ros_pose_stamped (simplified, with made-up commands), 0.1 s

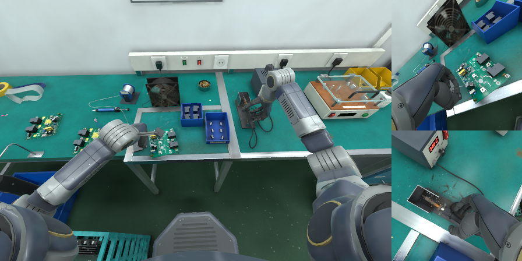R 601 -280 62, 23 57 -79, 5 -81 -58, 40, tips 15 19 124, 21 74 125, 4 74 125, -12 75 122, -28 77 109. L 442 191 58, -4 1 -100, -99 -9 4, 0, tips 18 -40 107, 19 -50 108, 7 -45 64, -10 -42 57, -22 -41 52. Base. Head -2 54. Camera 106 -3 606, 58 -2 -81, -4 -100 0
right_pose: {position: {x: 0.6012, y: -0.2800, z: 0.0616}, orientation: {x: -0.945, y: 0.009, z: -0.116, w: 0.305}}
right_gripper: {position: 0.0396}
right_thumb: {thumb_x: 0.0152, thumb_y: 0.0194, thumb_z: 0.1243}
right_index: {index_x: 0.0207, index_y: 0.0740, index_z: 0.1254}
right_middle: {middle_x: 0.0039, middle_y: 0.0740, middle_z: 0.1252}
right_ring: {ring_x: -0.0123, ring_y: 0.0749, ring_z: 0.1217}
right_little: {little_x: -0.0279, little_y: 0.0769, little_z: 0.1090}
left_pose: {position: {x: 0.4422, y: 0.1913, z: 0.0580}, orientation: {x: 0.739, y: -0.674, z: -0.020, w: 0.010}}
left_gripper: {position: 0.0000}
left_thumb: {thumb_x: 0.0176, thumb_y: -0.0400, thumb_z: 0.1069}
left_index: {index_x: 0.0193, index_y: -0.0501, index_z: 0.1080}
left_middle: {middle_x: 0.0068, middle_y: -0.0445, middle_z: 0.0641}
left_ring: {ring_x: -0.0101, ring_y: -0.0420, ring_z: 0.0572}
left_little: {little_x: -0.0216, little_y: -0.0408, little_z: 0.0524}
base: {forward: 0.0000, left: 0.0000, turn_left: 0.000}
head: {pan: -0.040, tilt: 0.948}

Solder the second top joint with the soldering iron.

right_pose: {position: {x: 0.6010, y: -0.2801, z: 0.0617}, orientation: {x: -0.945, y: 0.009, z: -0.116, w: 0.305}}
right_gripper: {position: 0.0299}
right_thumb: {thumb_x: 0.0152, thumb_y: 0.0238, thumb_z: 0.1243}
right_index: {index_x: 0.0207, index_y: 0.0686, index_z: 0.1254}
right_middle: {middle_x: 0.0039, middle_y: 0.0688, middle_z: 0.1252}
right_ring: {ring_x: -0.0123, ring_y: 0.0696, ring_z: 0.1217}
right_little: {little_x: -0.0279, little_y: 0.0705, little_z: 0.1090}
left_pose: {position: {x: 0.4422, y: 0.1912, z: 0.0581}, orientation: {x: 0.739, y: -0.674, z: -0.020, w: 0.009}}
left_gripper: {position: 0.0002}
left_thumb: {thumb_x: 0.0185, thumb_y: -0.0450, thumb_z: 0.1045}
left_index: {index_x: 0.0199, index_y: -0.0460, index_z: 0.1054}
left_middle: {middle_x: 0.0068, middle_y: -0.0445, middle_z: 0.0645}
left_ring: {ring_x: -0.0106, ring_y: -0.0415, ring_z: 0.0575}
left_little: {little_x: -0.0213, little_y: -0.0407, little_z: 0.0528}
base: {forward: -0.0001, left: 0.0000, turn_left: 0.000}
